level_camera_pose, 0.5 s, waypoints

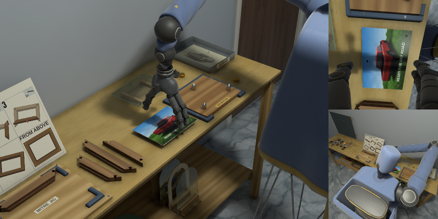R 5 1185 1715, 0 100 1, 78 0 -63, 152, tips 0 -92 176, 15 91 178, -15 91 178. Base. Camera 1253, 0 56 83, 100 0 0
R501796679500600501578500437152t500500500i500500500m500500500 B500500500

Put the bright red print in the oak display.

R502807678502600499577498437152
